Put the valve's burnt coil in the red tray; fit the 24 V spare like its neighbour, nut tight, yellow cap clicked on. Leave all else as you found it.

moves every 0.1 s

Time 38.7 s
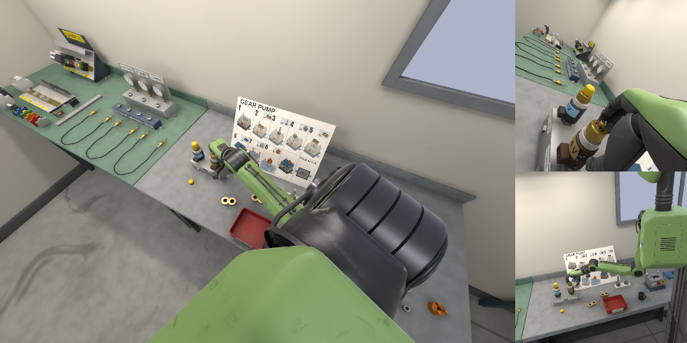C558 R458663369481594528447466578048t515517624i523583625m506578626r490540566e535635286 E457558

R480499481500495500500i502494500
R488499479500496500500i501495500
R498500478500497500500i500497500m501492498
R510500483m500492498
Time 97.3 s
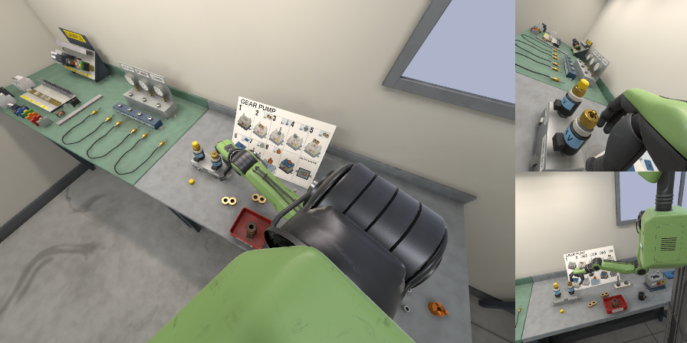C558 R466662368482594529449466579046t515517624i522580626m506577625r490540566e542634285 E457558

R485500480500496500500i501492499
R478501483500496500500i502497500
R478501488500496500500i501503501
R478502494499497500500i501505500
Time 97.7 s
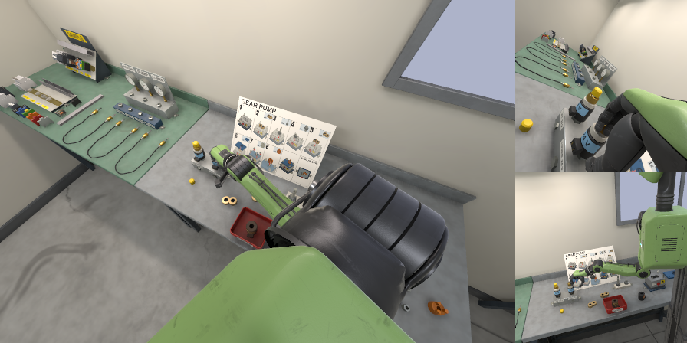C558 R460662362479594528445465576039t515517624i523571625m505571624r490540566e538636281 E457558

R478502502499498500500i500505500m502506501
R484502511m502507502
R494502518500501499500m501508502
R506502519500503500500m500505501
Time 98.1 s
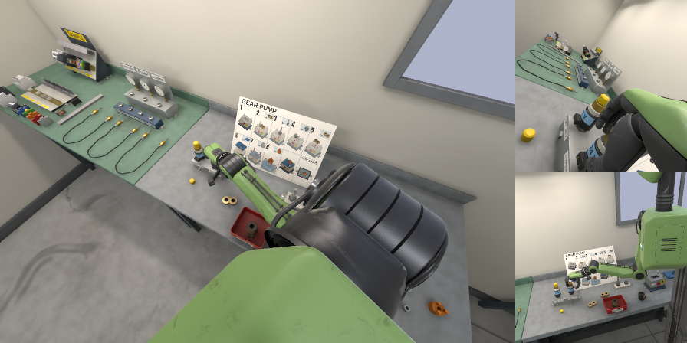C558 R455662365480594528444466575044t515517624i523576625m508576625r490540566e532636283 E457558

R515501517500504500500
R521500515499505500500m498500500
R523500513499505500500m498495499
R524500506500504500500m498493499
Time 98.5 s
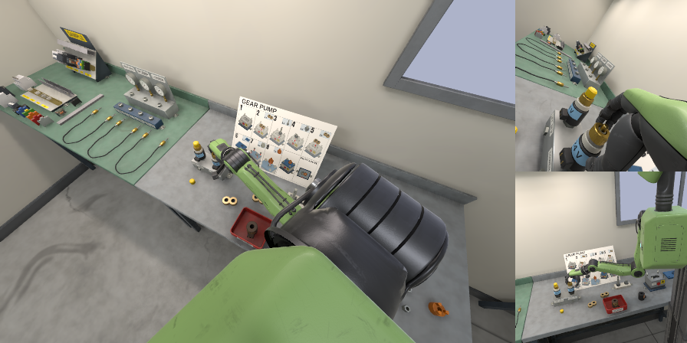C558 R461663370481594528448466578050t515517624i525583626m507581626r490540566e536635287 E457558

R524500498500503500500i498492500
R516500488500500500500i499489500m500497500
R507499481500498500500i500488500
R494499478500497500500i501491499
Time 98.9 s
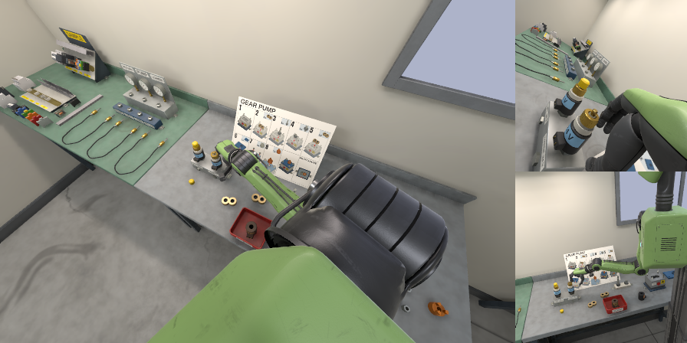C558 R466663368481594529449466579045t515517624i522577626m506576626r490540566e542634285 E457558

R485500480500496500500i502493499
R478501483500495500500
R478501487500496500500i500503500
R478502494500496500500i500505501m501505501
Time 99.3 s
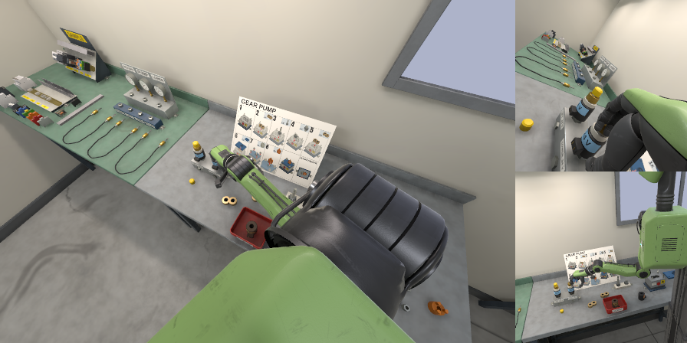C558 R460662362480594528445465576039t515517624i524571625m505571624r490540566e538636281 E457558

R478502503
R484502511499500500500m501508501
R494502517499502500500i500501500m501509502
R506502519499503500500
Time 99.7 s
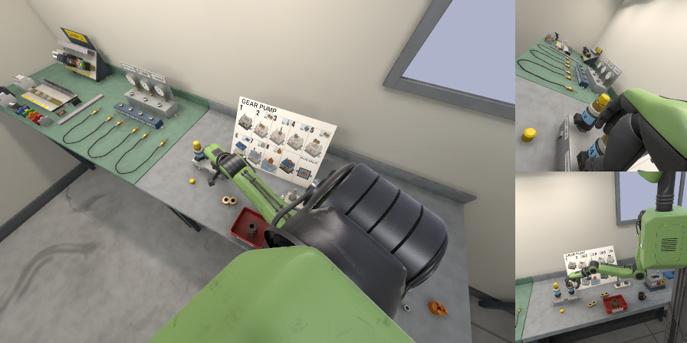C558 R455663365479594528444466575044t515517624i524576626m507577625r490540566e532636283 E457558

R515501517500504500500
R515500511m498500500
R510500505500502500500m498496499
Rm498493499
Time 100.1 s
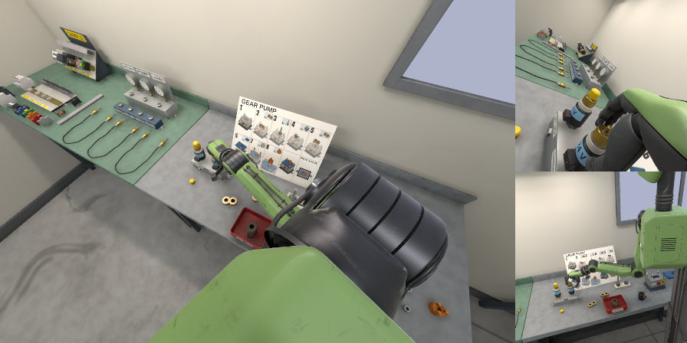C558 R458663369480594528446465577050t515517624i525579626m507584627r490540566e534635286 E457558

R503500500m499492498
R504500500i499496499m499491498
R510500503500502500500i499495499m499490498
R517500507500503500500m499489498
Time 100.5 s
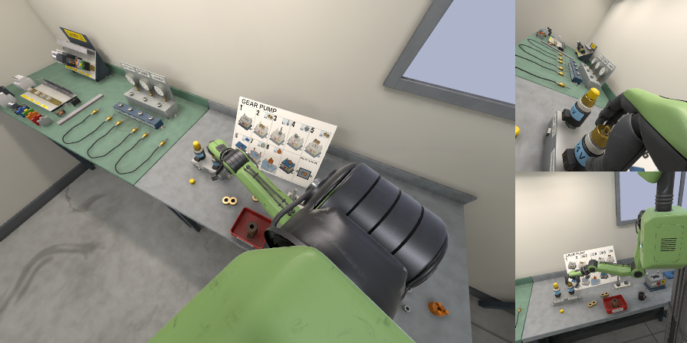C558 R459663369480594528447466577049t515517624i525580626m506581626r490540566e535635286 E457558

R522500504500503500500i498493499m500490498
R524499497500503500500i497490499
R518499487500501500500i498488499m501502501
R507499480500498500500i499487498m500504501
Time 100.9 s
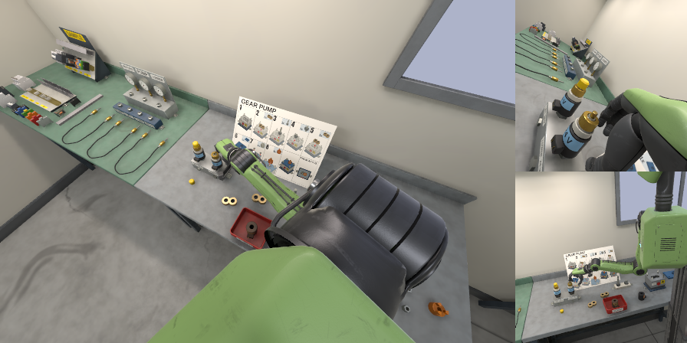C558 R466663369482594529449466579043t515517624i522577625m506572624r490540566e541634286 E457558

R494500478500497500500i500492499m500504501
R485500482500496500500i501497500
R481501486500496500500i501504501
R481501489500496500500i501506501
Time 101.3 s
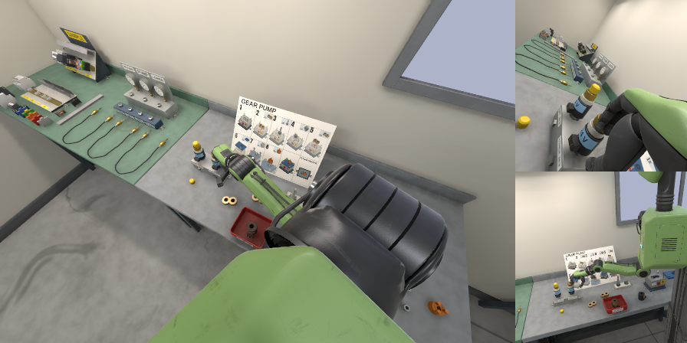C558 R463663363480594528446466577040t515517624i522570624m505573624r490540566e540636282 E457558

R479501494500496500500m502505502
R477502502m502507502
R483502511m501508502
R493502518499502500500m501508502
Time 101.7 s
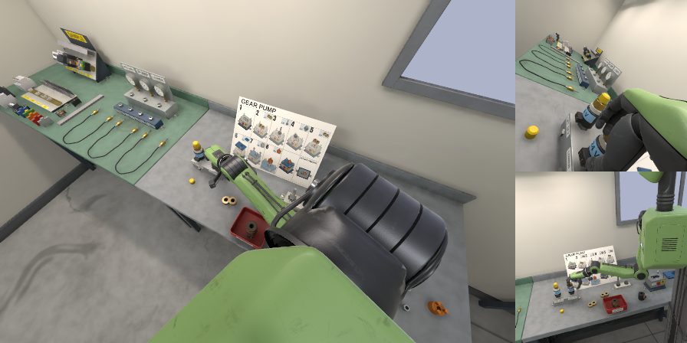C558 R455663363479594528443465575044t515517624i523575625m507576625r490540566e533636282 E457558

R506501519499503500500m500505501
R515501516500504500500
R514500511m498500500
R509500505m498495499
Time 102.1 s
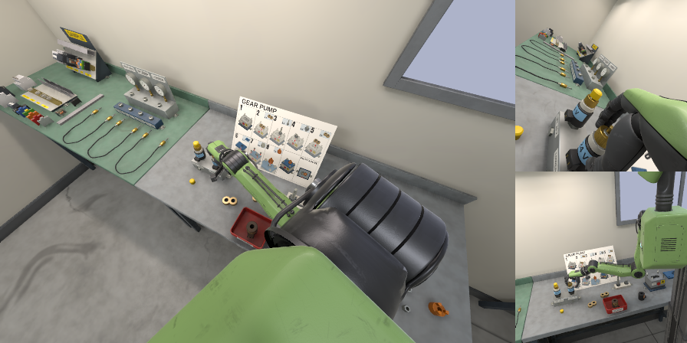C558 R458663368480594528446465577049t515517624i524578625m508585627r490540566e534635286 E457558

Ri500498500m498493499
Rm499492499
Ri499497500m499491499
R502499502499497491500i499496500m499490498
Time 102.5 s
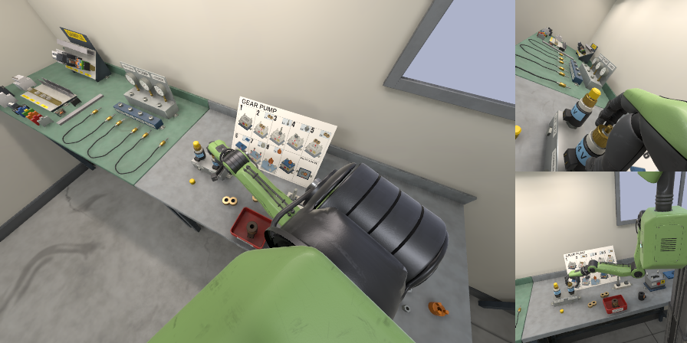C558 R458663369480594528446465577049t515517624i525579626m506583627r490540566e534635286 E457558

R499498504499492481500m499489497
R495497505498487473500i499495499m500489497
R493497505498482470500t500501500i499497499m500495498
R493497505498480472500t500504501i499500500m501501500
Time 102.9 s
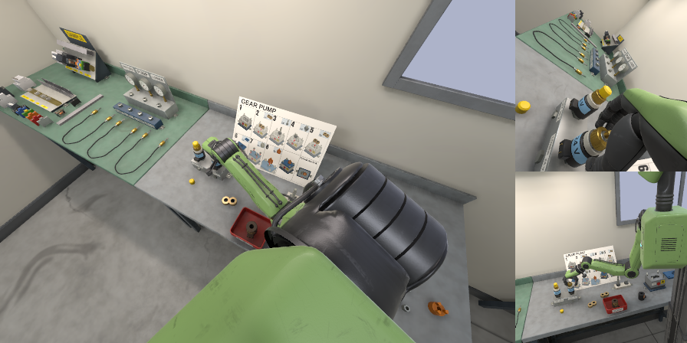C558 R457662371507596526426488567043t515517624i524575625m506574624r490540566e523633293 E457558

R494497504498481477500i500502501m501504501
R497497503499487485500t500504500i500502500
R499499502t500505500
Rt500505500
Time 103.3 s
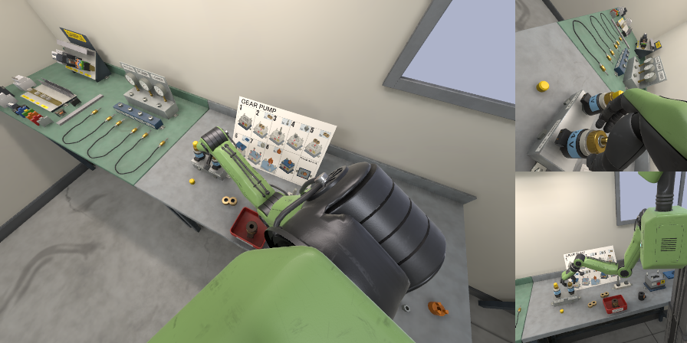C558 R456662372524593527415507551041t515522625i523576625m507578625r490540566e515630298 E457558

Rt500505500
Rt500504500
Rt499504500
Rt500501500m500499500
R500500500499501500500t501510497i500495500m500494499r500500499
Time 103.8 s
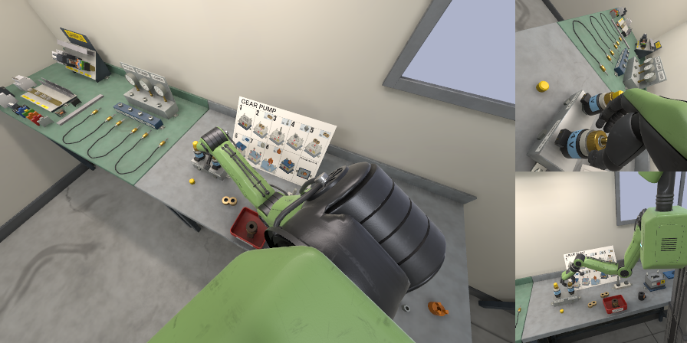C558 R456662372524593527415507552036t515526625i523577625m507578625r490540566e515630298 E457558

R500499501496508503500t502522492i499489498m499489497r500500497
R500498502491517507500t503532487i499484497m499485495
R499498504488526511500r500500497
R499497505487532514500t504529488i499486497m500489497r500500497
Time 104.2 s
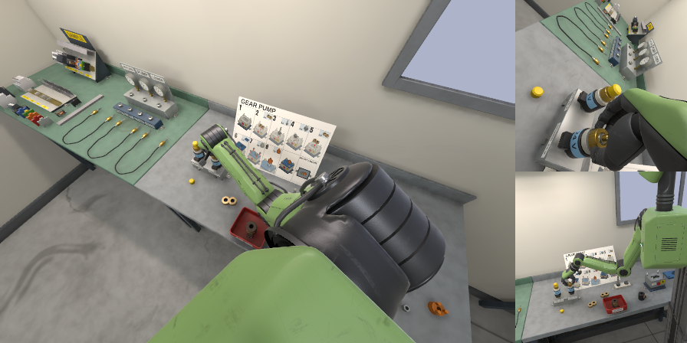C558 R456662372520597513426507567023t515532623i523570624m506570623r490540563e514629300 E457558

R500497505487537516500t504530488
R502498505489539519500t505530487r500500497
R503498504491539521500
R504499503493537522500i498489497m500491498r500501497
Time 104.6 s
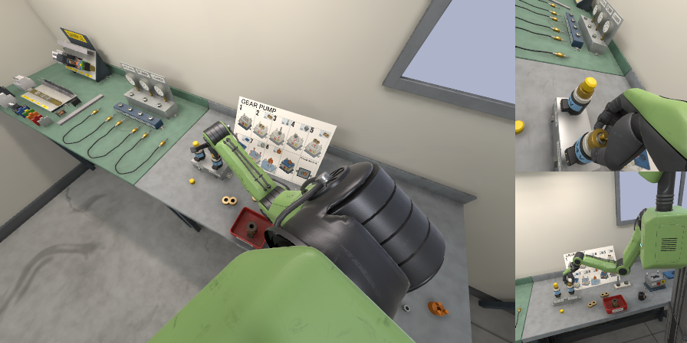C558 R457662372496600492467507594023t513531624i524569625m506569623r490540559e517629302 E457558

R503499502496533523500
R504500502498528523500t507531486r500501498
R503500502499519516500
Rt509531487m500490497r500501499
